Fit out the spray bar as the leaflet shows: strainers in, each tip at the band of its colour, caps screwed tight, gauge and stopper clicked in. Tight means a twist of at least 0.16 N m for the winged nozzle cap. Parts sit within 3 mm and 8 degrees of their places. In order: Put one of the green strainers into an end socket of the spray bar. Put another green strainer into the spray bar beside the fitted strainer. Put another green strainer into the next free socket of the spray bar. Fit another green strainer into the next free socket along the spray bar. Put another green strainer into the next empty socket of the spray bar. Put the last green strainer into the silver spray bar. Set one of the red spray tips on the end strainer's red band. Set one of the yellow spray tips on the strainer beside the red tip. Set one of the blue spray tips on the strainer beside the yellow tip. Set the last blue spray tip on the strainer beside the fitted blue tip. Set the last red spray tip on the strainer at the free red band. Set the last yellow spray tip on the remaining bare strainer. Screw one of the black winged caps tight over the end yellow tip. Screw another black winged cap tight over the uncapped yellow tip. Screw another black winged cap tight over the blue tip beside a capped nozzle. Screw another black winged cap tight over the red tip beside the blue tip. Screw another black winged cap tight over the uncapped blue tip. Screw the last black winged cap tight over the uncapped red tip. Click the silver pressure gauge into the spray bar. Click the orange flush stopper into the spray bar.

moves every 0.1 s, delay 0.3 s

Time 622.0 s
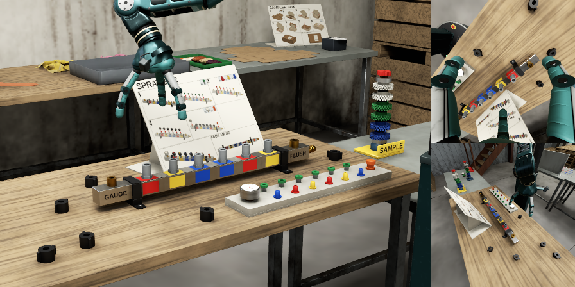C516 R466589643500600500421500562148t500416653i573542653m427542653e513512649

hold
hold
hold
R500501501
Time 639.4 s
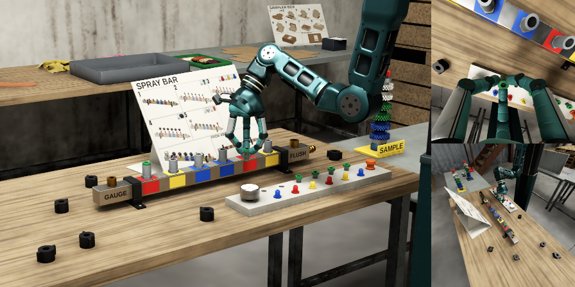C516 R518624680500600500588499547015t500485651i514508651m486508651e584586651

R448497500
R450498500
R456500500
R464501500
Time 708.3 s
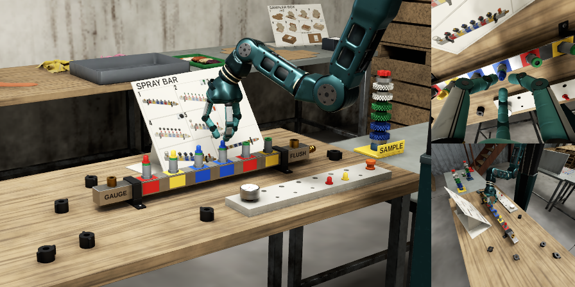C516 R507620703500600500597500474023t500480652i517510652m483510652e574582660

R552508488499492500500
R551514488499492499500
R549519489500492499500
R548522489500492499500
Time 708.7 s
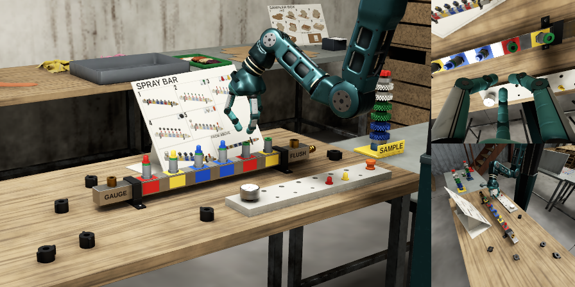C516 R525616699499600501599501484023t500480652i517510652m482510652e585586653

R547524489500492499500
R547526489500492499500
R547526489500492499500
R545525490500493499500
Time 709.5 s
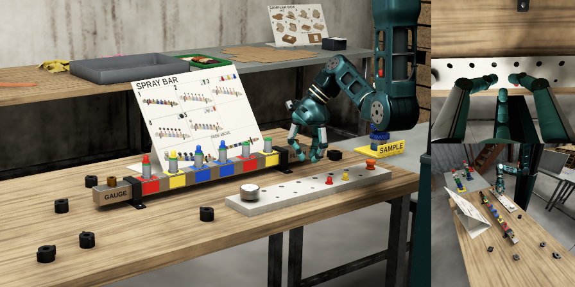C516 R566634688500600500600500507023t500480652i517510652m482510652e601587627

R506504499
R503502500500499499500
hold
hold
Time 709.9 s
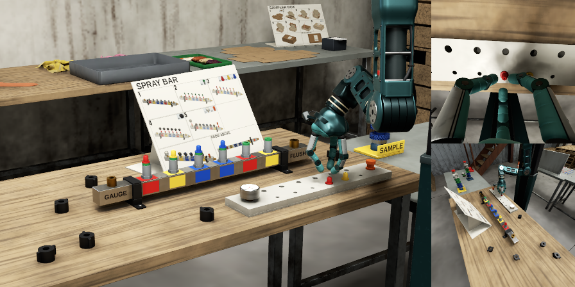C516 R576639686499600500599501513023t500480652i517510652m482510652e599586622

hold
hold
hold
R500506500
R500513500t500502500i498499500m502499500
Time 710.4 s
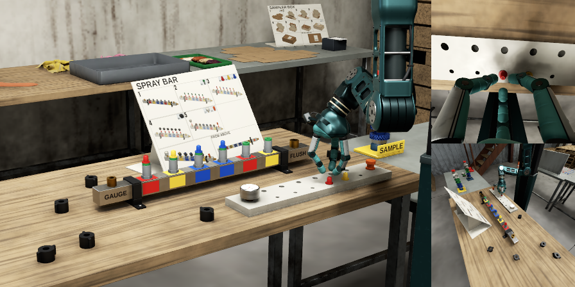C516 R577640686500600500599500514023t500480652i517510652m482510652e599586622

R500516499t500504500i496498500m504498500
R500513500
R500508500t500504500i496498500m504498500
R500504501t500504500i496498500m504498500
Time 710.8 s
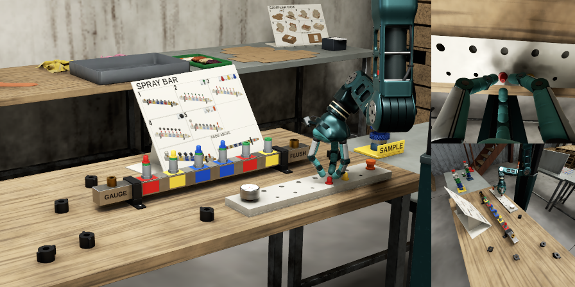C516 R577643686500600500599500514022t500481652i517510652m483510652e599586622

Rt500504500i496498500m504498500
Rt500504500i496498500m504498500
Rt500501499i497498498m503498498
Rt500504497i493496495m507496495
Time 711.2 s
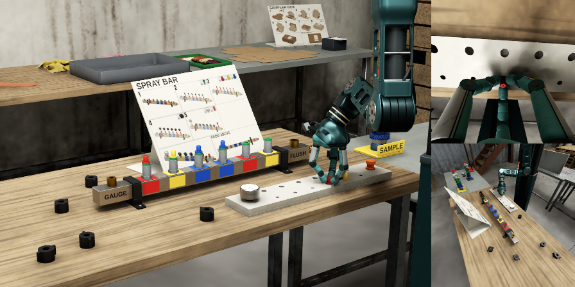C516 R577647686500600500599500514012t500486652i512507653m487507653e599586622

Rt500507496i489494493m511494493
R500496499i490494494
R500490500
R496482502
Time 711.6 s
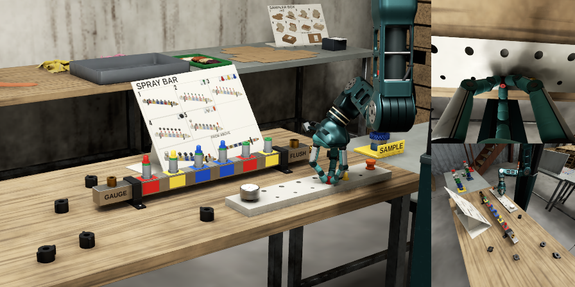C516 R577647686500600500599500514009t500487652i511506652m489507652e599586622

R490476505
R480472510m509494495
R470471516
R463474520
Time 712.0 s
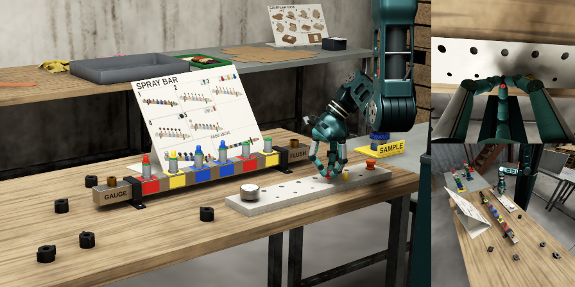C516 R576641686500600500599500514008t500487652i511506652m489506652e599586622

R460478521
R457483522
R456486522
R456488523
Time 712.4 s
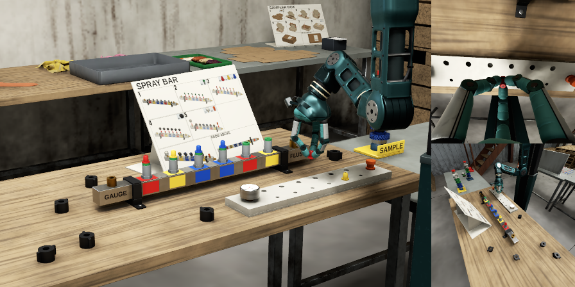C516 R563630693501600500599499514008t500487652i511506652m489506652e600587633

R456490523
R456491523
R457493522
R462495519500500501500
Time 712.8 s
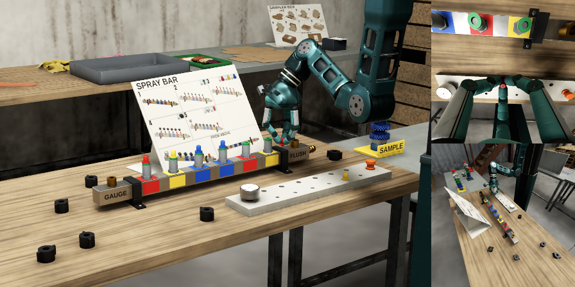C516 R544624703501600500599499514008t500488652i511506652m489506652e593587649

R469496516
R479497511
R489499506
R495500503
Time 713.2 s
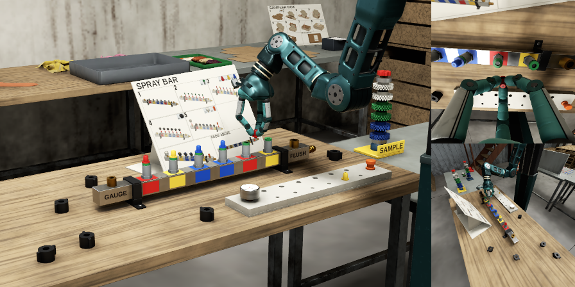C516 R527621712501600500599499514008t500488652i511506652m489506652e582584663

R498500501
hold
hold
hold
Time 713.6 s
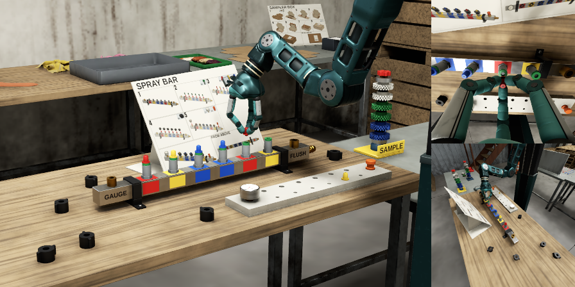C516 R522621715500600500599500514008t500488652i511506652m489506652e578581667

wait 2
R500505500
R500511501
R500512501
R500510500
R500508500
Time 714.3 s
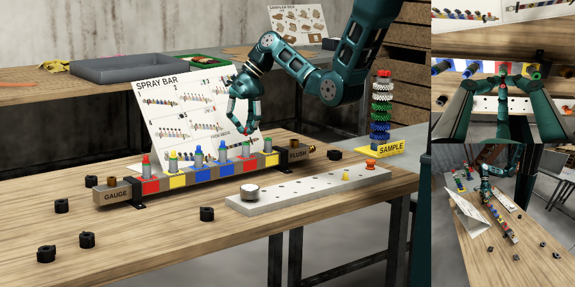C516 R522621715500600500599500514008t500488652i511506652m489506652e578581667

R500506500t500505497i494496496m507495496
R500504500t500502499i498498499m502498499
Rt500499500i501500500m499500500
R500501500t500499500i501501500m499501500
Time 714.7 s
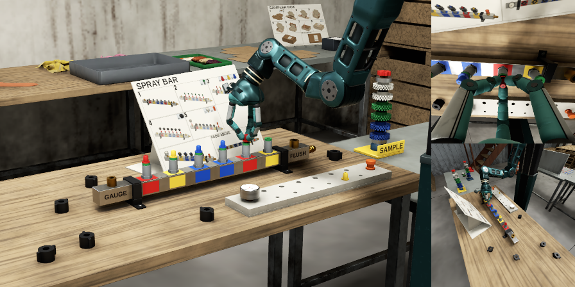C516 R522626715500600500599500514008t500488652i511506652m489506652e578582666

Rt500498500i502501500m498501500
Rt500497500i502501500m498501500
Rt500495500i504503500m496502500
Rm496502500
Ri504502500
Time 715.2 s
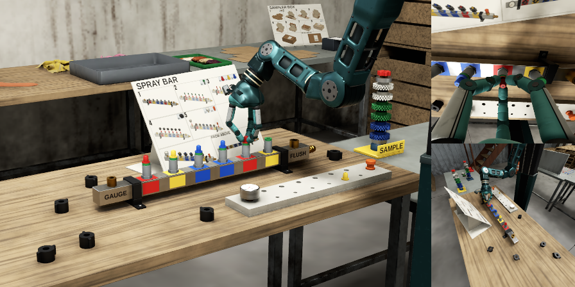C516 R522627715500600500599500514012t500486652i512507652m487507652e579582666

R500499500t500498501
R500495500
R500489500
R502482499500501500500
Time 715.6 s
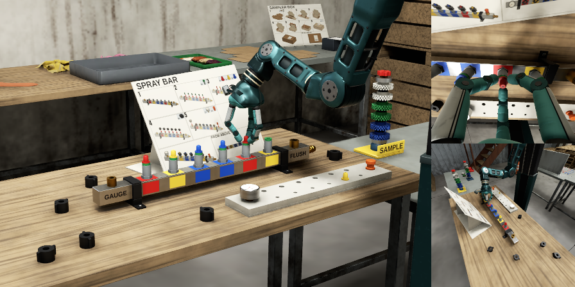C516 R522627715500600500599500514021t500481652i516509652m484509652e579582666

R507478498500502500500
R519478494500504500500
R531481491500506500500
R541490488500507500500
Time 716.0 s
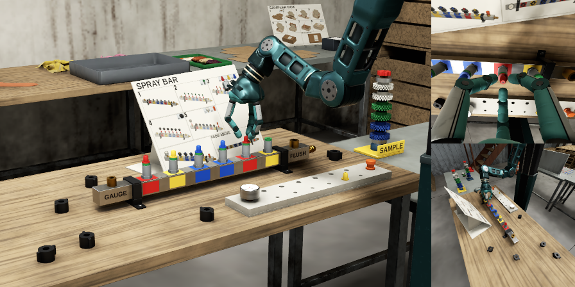C516 R522623715500600500599500514023t500480653i517510652m483510652e578582666

R548499486500507499500
R550508485499507499500
R549514486499507499500
R547519486500507500500
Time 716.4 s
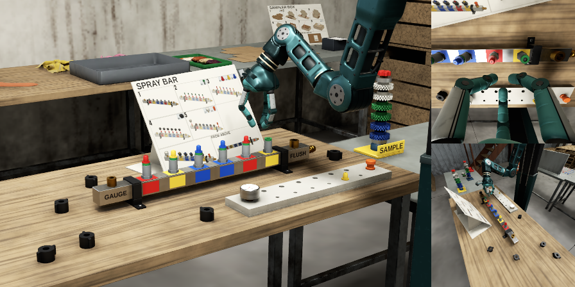C516 R534615712499600501600501506023t500480653i517510652m483510652e585584661

R545522486500507500500
R545524487500507499500
R544526487500507499500
R544526487500507499500
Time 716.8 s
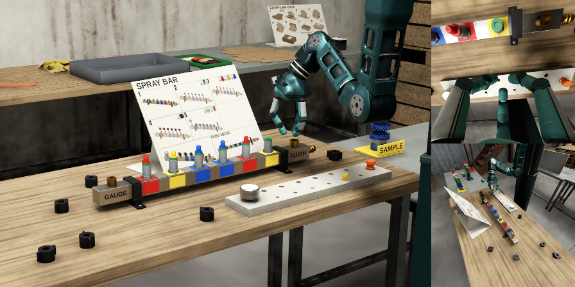C516 R555620705499600500600501495023t500480653i517510652m483510652e595588647

R543526487500507499500
R537522489500507499500
R531518491500505499500
R521512494500503499500
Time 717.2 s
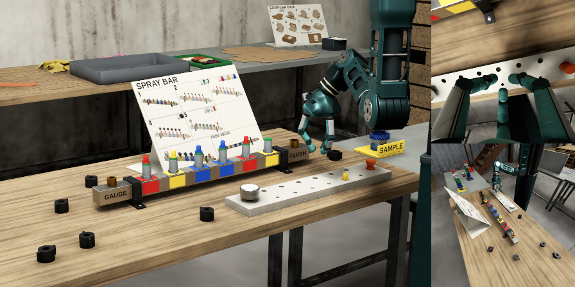C516 R574631699499600500599501485023t500480653i517510652m483510652e598587632

R512507497500502499500
R506503498
R503501499
hold
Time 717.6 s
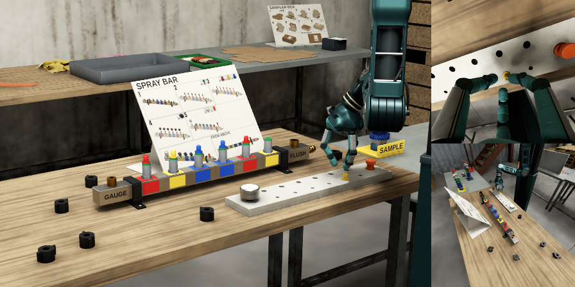C516 R588639695499600500597501477023t500480653i517510652m483510652e595586626

R501500500
hold
hold
hold
R500507500
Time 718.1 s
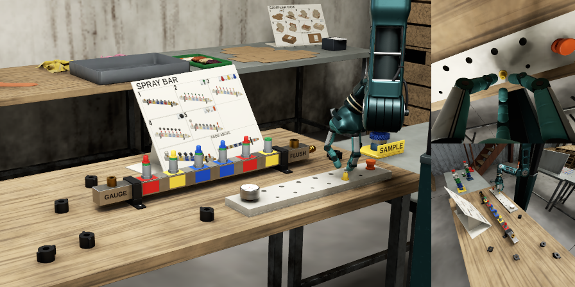C516 R590640694500600500597500476023t500480653i517510652m483510652e595586625

R500514500t500503500i499499501m502499501
R500516500t500505500i497498501m503498501
R500513500t500505500i496498500m504498500
R500508500t500505500i495497500m505497500
R500504500t500505500i495497500m505497500
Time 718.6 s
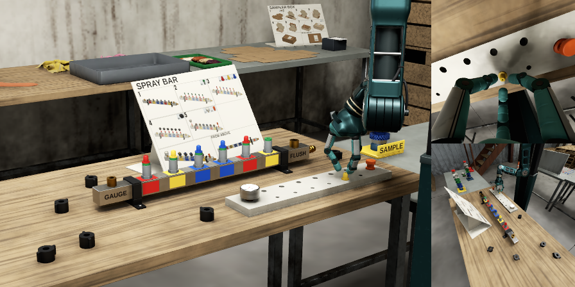C516 R590643694500600500597500476023t500480653i517510652m483510652e595586625

Rt500505500i495497500m505497500
Rt500502499i498499499m502499499
Rt500505497i494497496m506496496
Rt500507495i491495493m510494493
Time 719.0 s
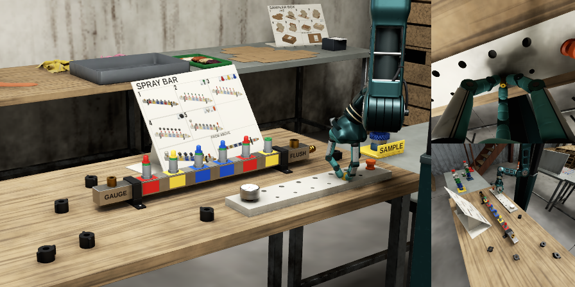C516 R590647694500600500597500476012t500486653i513507653m488507653e595586625

R500499501t500506497i493496496m508496495
R500494500
R499488501
R494480503
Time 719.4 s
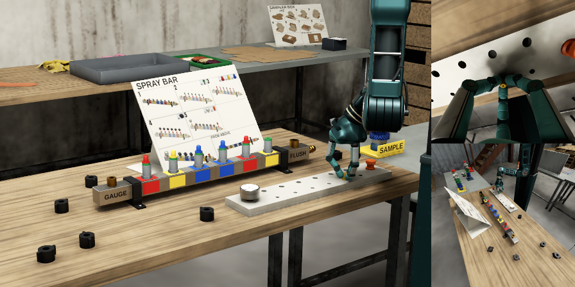C516 R590647694500600500597500476009t500488652i511506652m489506652e595586625

R487472508
R475469516
R465470522
R458474526
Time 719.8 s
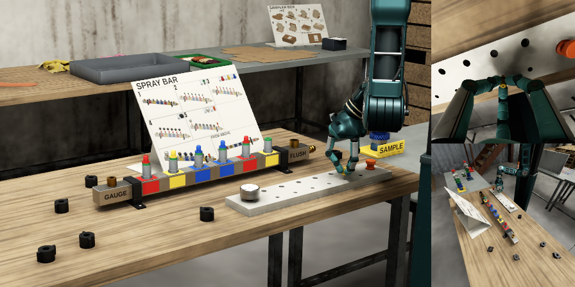C516 R589642695500600500597500476009t500488652i511507652m489506652e595586625

R456478527t500506497i493496496
R454483528t500505497i494496496
R453486528t500506497i493496496
R453489528t500507497i492495496m509495495
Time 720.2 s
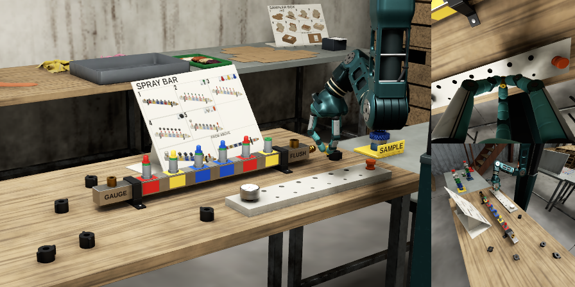C516 R575629703501600500597499476009t500488652i511506652m489506652e598588636

R454491528t500508496i491494495m510494494
R458493526
R464495522
R476497515
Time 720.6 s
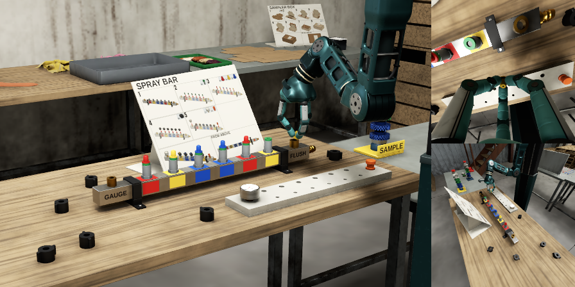C516 R555623716501600500597499476008t500488652i511506652m489506652e593587653

R487498508
R494499503t500506497i493495496m508495496
R498499501t500505498i494496497m506496497
Ri494496497
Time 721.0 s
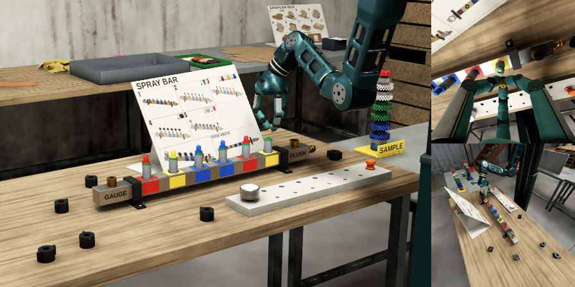C516 R540621726501600499597499476008t500488652i511506652m489506652e585583665

R500500501i494496497
Ri494496497
hold
hold
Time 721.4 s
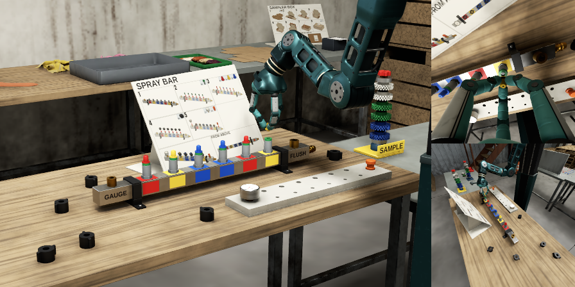C516 R539620726500600500597500476009t500488652i511506652m489506652e584583666

R500505500
R499511500
R499512500
R500510500
